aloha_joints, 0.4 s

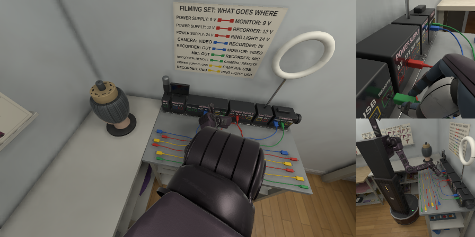R joints -11 13 56 87 -36 -70 130, 115 -627 59, 20 -65 -73, -95 -31 3, 2, tips 14 28 105, 13 48 106, 6 37 55, -8 35 49, -18 34 45. Torso joints 733. Base. Head -59 52. Camera 87 -68 697, 31 -53 -79, -86 -51 0
[-0.198, 0.220, 0.980, 1.524, -0.630, -1.230, 2.273, 0.03, 0.014, 0.028, 0.105, 0.013, 0.048, 0.106, 0.006, 0.037, 0.055, -0.008, 0.035, 0.049, -0.018, 0.034, 0.045, 0.733, 0.000, 0.000, 0.000, -1.038, 0.908]

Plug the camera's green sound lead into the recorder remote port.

[-0.171, 0.218, 1.005, 1.508, -0.646, -1.211, 2.249, 0.00, 0.014, 0.034, 0.103, 0.014, 0.040, 0.104, 0.006, 0.037, 0.055, -0.008, 0.035, 0.050, -0.018, 0.034, 0.045, 0.733, 0.000, 0.000, 0.000, -1.037, 0.908]
